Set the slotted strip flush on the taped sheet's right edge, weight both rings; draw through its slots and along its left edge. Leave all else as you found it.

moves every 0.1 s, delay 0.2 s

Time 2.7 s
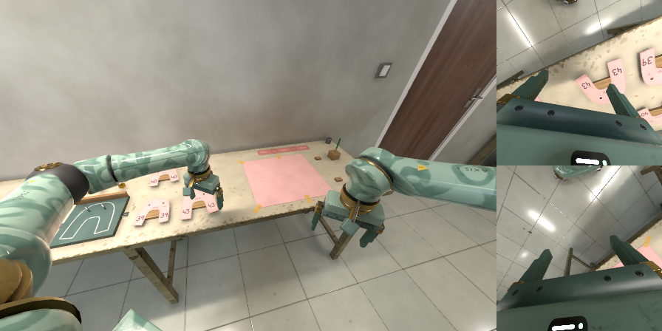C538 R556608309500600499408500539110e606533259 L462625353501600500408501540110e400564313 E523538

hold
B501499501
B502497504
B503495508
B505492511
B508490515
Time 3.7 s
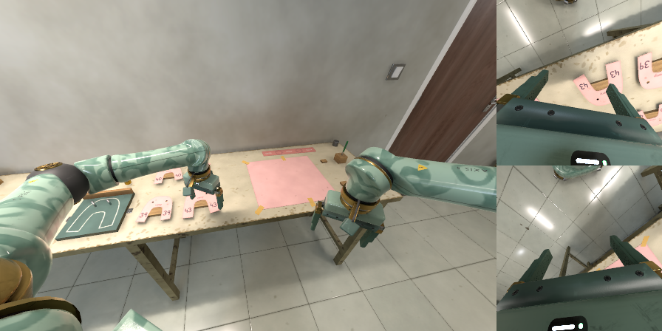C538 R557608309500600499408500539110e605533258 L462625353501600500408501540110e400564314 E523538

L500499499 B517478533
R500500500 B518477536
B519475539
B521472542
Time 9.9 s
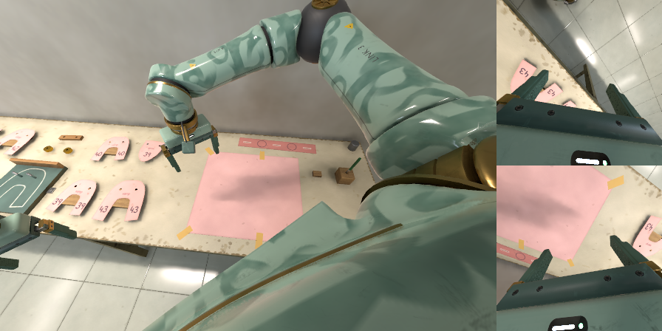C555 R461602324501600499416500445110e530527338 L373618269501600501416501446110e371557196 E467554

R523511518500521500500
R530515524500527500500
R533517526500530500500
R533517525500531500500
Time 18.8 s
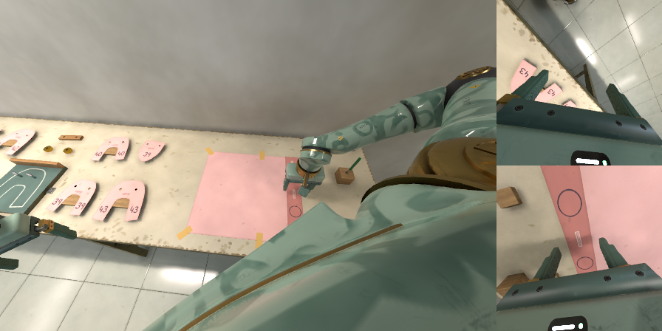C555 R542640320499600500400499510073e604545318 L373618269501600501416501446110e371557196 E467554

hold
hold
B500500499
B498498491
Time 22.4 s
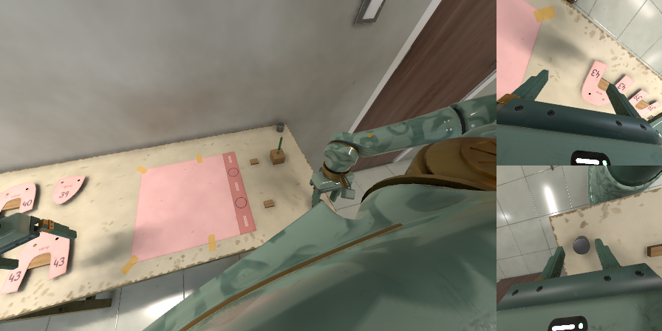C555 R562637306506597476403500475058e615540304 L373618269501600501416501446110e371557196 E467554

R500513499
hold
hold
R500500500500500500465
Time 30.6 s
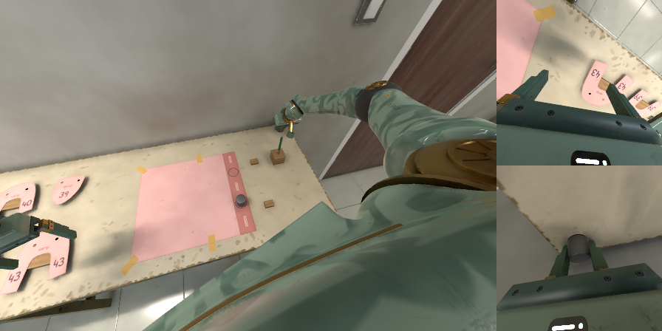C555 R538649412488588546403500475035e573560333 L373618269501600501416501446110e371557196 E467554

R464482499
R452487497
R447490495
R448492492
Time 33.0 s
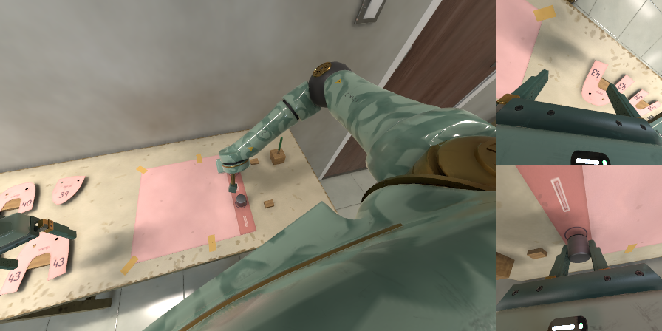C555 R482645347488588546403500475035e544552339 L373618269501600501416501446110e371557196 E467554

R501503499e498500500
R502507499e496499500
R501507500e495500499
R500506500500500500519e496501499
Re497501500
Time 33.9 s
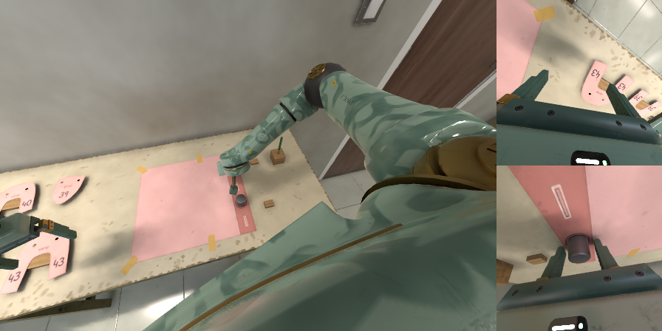C555 R482648348488588546403500475054e542552339 L373618269501600501416501446110e371557196 E467554

hold
R500484500
R501468500500501501486
R504459501499505501500
R508458502497511502500
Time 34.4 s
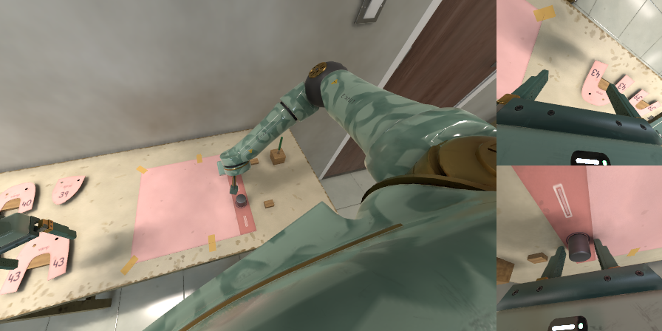C555 R483646347488588546403500475054e542550339 L373618269501600501416501446110e372557196 E467554

R513460503494519503500
R518463505492525504500
R519463506491527505500
R520464505491528506500
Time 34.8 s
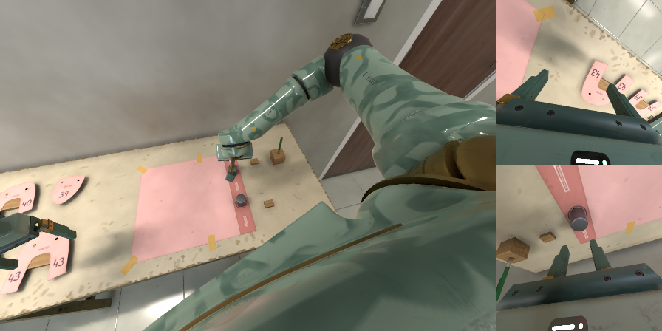C555 R486628348493590544400496492040e549539341 L373618269501600501416501446110e372557196 E467554

R524470506491529505500
R528479508491528505500
R533488511491528505500
R536496512491527505500
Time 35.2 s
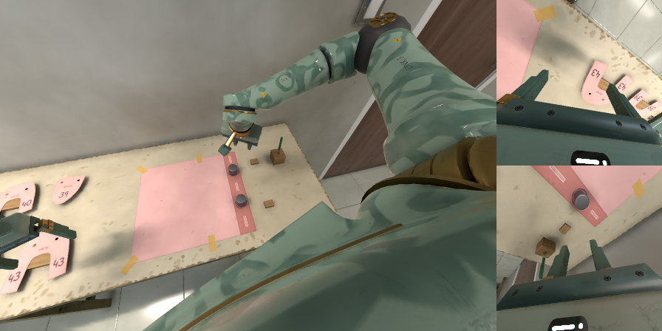C555 R495613351502595532406490534040e561533340 L373618269501600501416501446110e371557196 E467554

R538500513491528505500
R539501513492528505500
R538501512492527504500
R538501512492527504500
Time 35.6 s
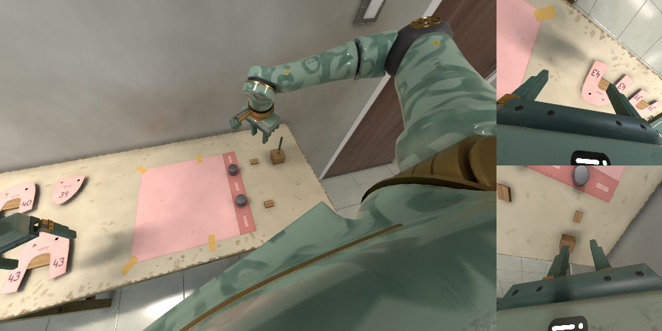C555 R511610356505598517431491571040e577534335 L373618269501600501416501446110e371557196 E467554

R534500511492524504500
R529500510493521504500
R517501506496512502500
hold
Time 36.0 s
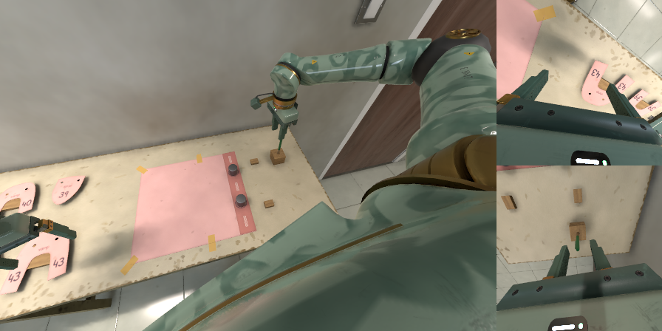C555 R527610361502600503465498594040e589536329 L373618269501600501416501446110e371557196 E467554

hold
R499499499501500500500
hold
R501499500
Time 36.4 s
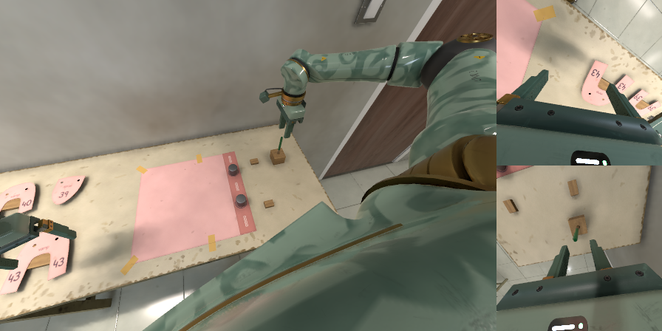C555 R531611363500600499475501597040e592537328 L373618269501600501416501446110e372557196 E467554

R500501499
R497512496502500499500
R495525493504500498500
R496537495503500498500
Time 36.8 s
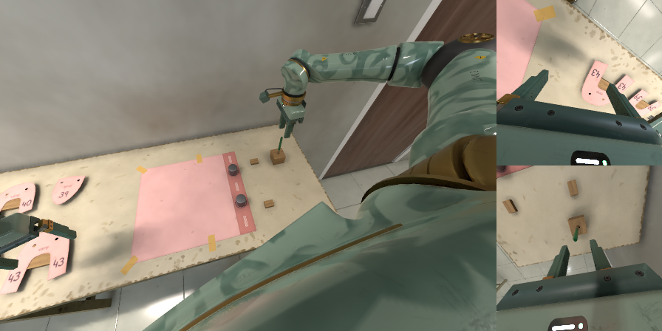C555 R531611363500600500475500597040e592537327 L373618269501600501416501446110e371557196 E467554

R499543500
R501538501e490511505
R502528501e493508503
R501515500e496503502
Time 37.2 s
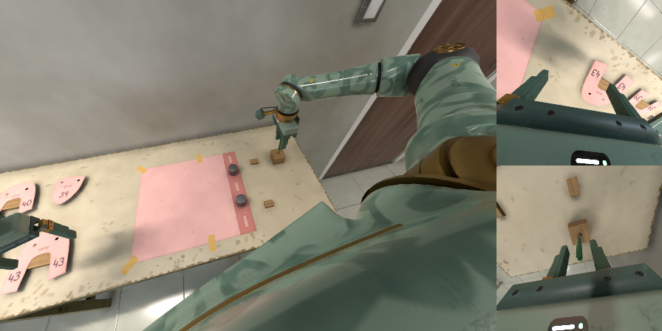C555 R530626361503600504476497597040e588542330 L373618269501600501416501446110e371557196 E467554

Re498501501
R500499500
R501499500500500500460
hold
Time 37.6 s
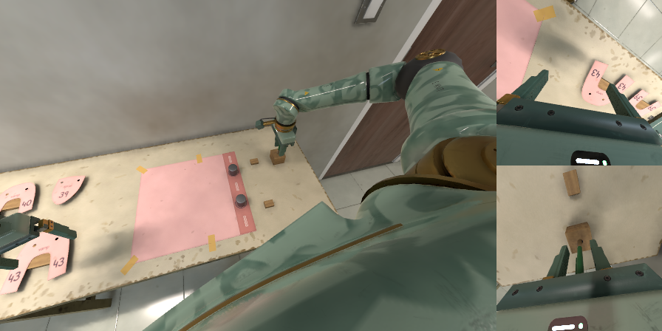C555 R530634361502600504475497597040e586544331 L373618269501600501416501446110e371557196 E467554

hold
hold
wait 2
R500485499
R498470499
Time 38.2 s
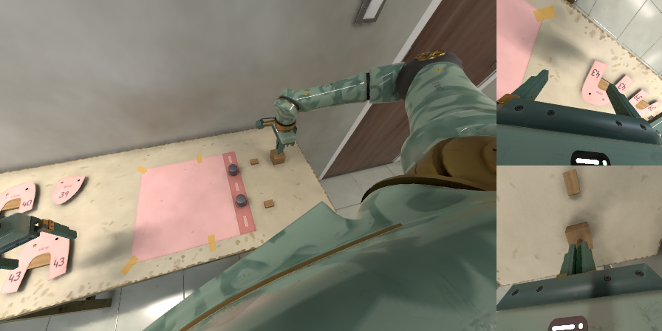C555 R530634361503600504475497597010e586544331 L373618269501600501416501446110e371557196 E467554

R493464499
R486467500
R471484501499500501500
R457502503
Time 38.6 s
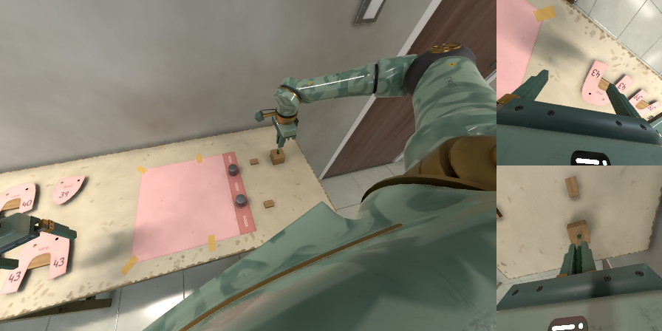C555 R528624361502600504475497597010e588540330 L373618269501600501416501446110e371557196 E467554

R451510504499499500500
R449510504499499501500
R451509503
R451508503500500502500
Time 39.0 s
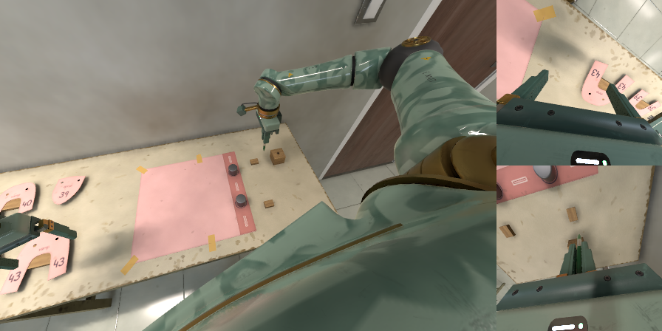C555 R512622363502600502475498597010e574541336 L373618269501600501416501446110e371557196 E467554

R451509504
R454511504499500501500
R463510503
R474507502
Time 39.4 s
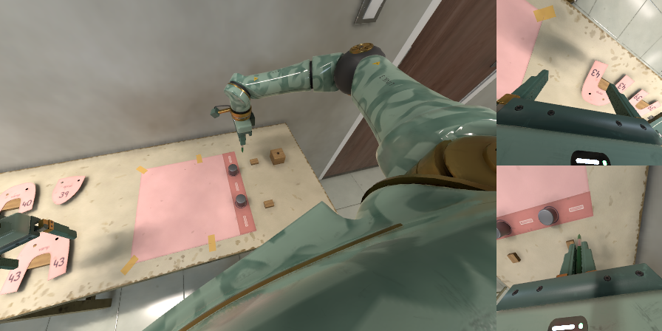C555 R490626364501600501475499597010e554545340 L373618269501600501416501446110e371557196 E467554

R487504501
hold
hold
hold
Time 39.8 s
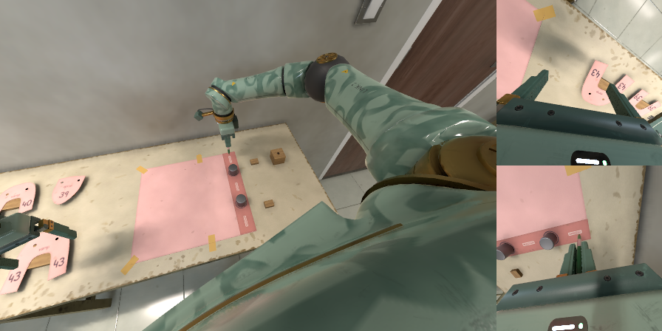C555 R478629365500600500475500597010e541549339 L373618269501600501416501446110e372557196 E467554

hold
hold
R501499500
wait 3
R501507499
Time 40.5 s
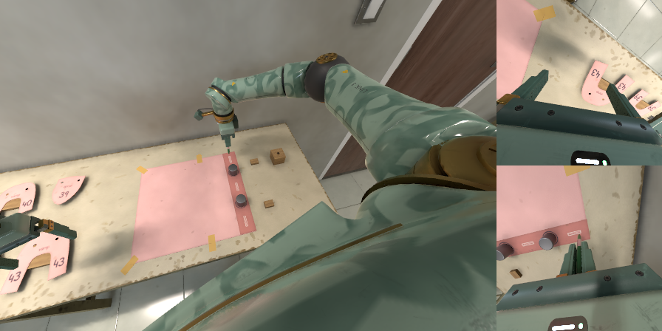C555 R478629365500600500475500597010e541549339 L373618269501600501416501446110e371557196 E467554

R501513499500501500500
R501512500
R501507500500500501500
R501503499
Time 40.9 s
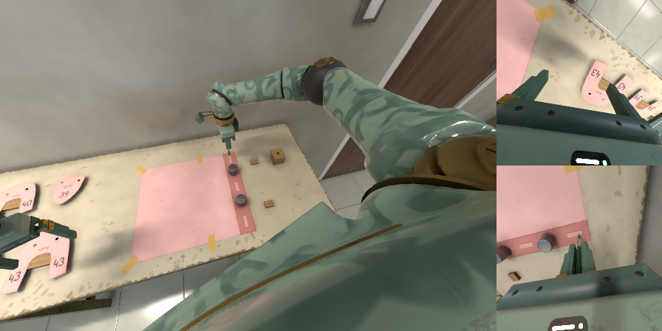C555 R478632365500600500475500597010e541550339 L373618269501600501416501446110e371557196 E467554

R501502497
R501502495
R502502494
hold
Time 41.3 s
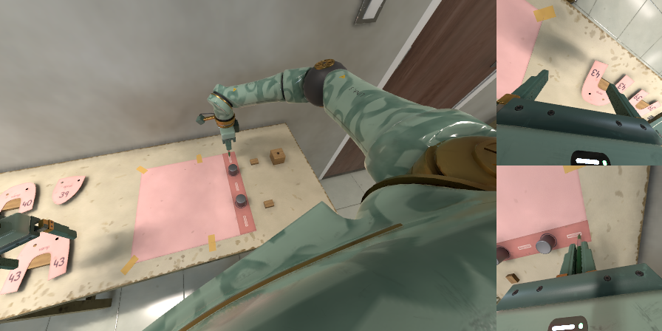C555 R478634365499600501476499597010e541551339 L373618269501600501416501446110e371557196 E467554

hold
R501502498
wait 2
R502502494
R503502491
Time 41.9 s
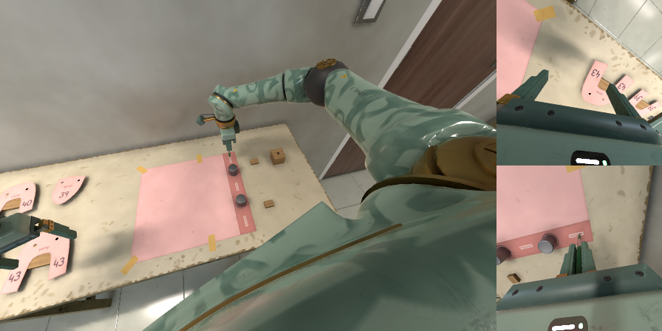C555 R478634364499600501476499597010e542551339 L373618269501600501416501446110e371557196 E467554

R503502490
R503502490
R503502491
R503502492
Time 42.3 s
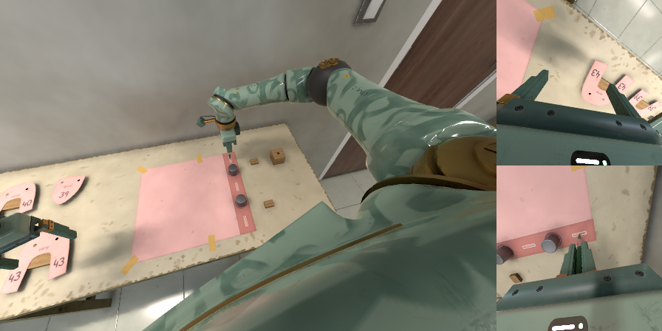C555 R479634362499600501475499597010e543551339 L373618269501600501416501446110e371557196 E467554

R502502494
R502502496
R501498498
R502494499
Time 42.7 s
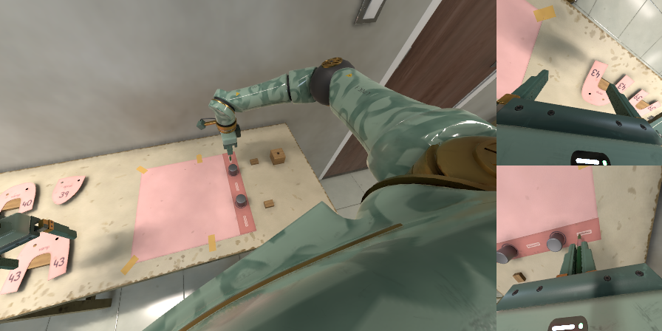C555 R480634359499600501476499597010e545551339 L373618269501600501416501446110e371557196 E467554

R513489493
R525486485
R529489474
R525493465
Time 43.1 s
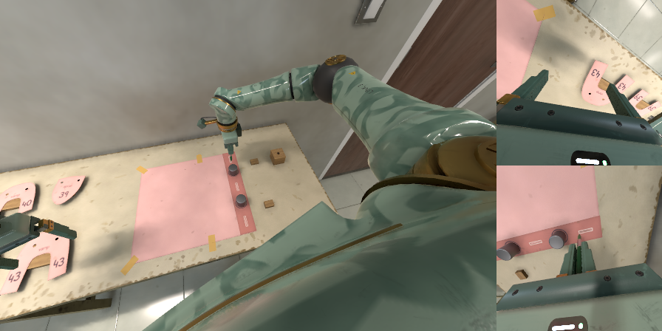C555 R481632358499600500475500597010e548549340 L373618269501600501416501446110e372557196 E467554

R510497459
R495501457
R488503464
R489502473
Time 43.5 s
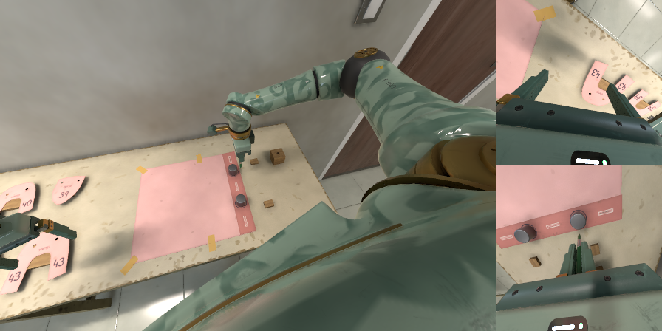C555 R491628343499600501475499597010e559546339 L373618269501600501416501446110e371557196 E467554

R494501486
R498500495
hold
hold
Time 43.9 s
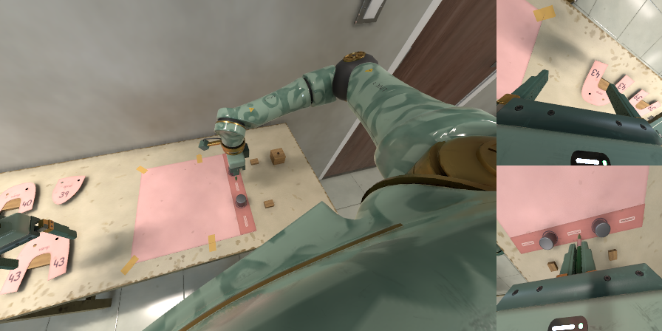C555 R487629331500600500475500597010e555548340 L373618269501600501416501446110e372557196 E467554

R500508500
R500515500
R501513500
R501506500
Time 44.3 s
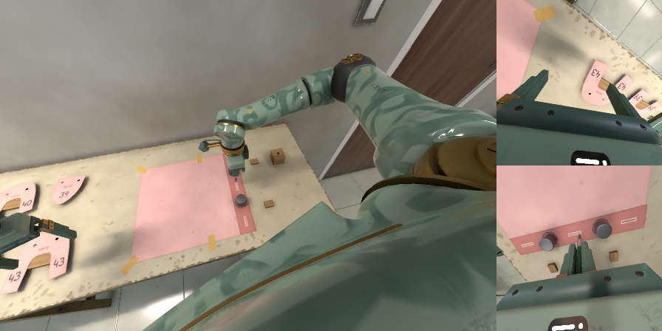C555 R487632331500600500476500597010e555549340 L373618269501600501416501446110e371557196 E467554

R501503499
R501503498
R502503495
R503503492
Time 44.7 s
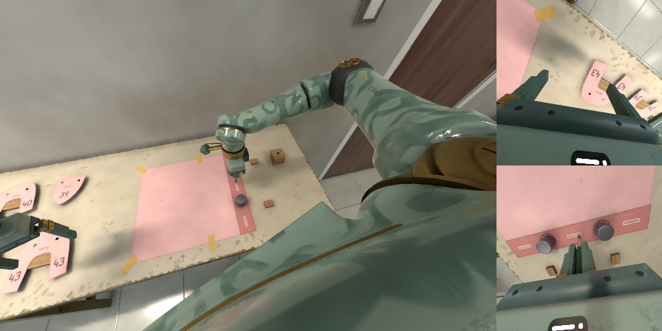C555 R487634332499600500476499597010e554551339 L373618269501600501416501446110e371557196 E467554

R503503490
R503503489
R503503490
R504503490
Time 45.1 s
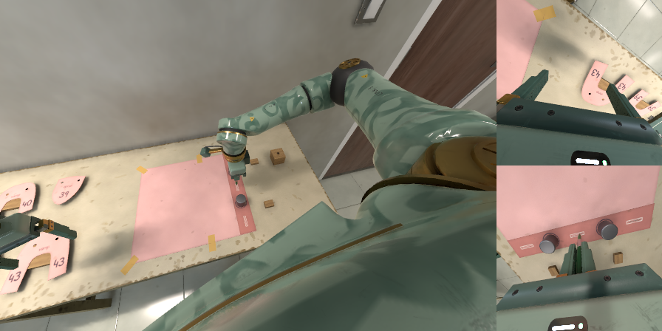C555 R488634329499600501476498597010e555551339 L373618269501600501416501446110e371557196 E467554

R504503491
R503503492
R503503494e498499500
R502502496
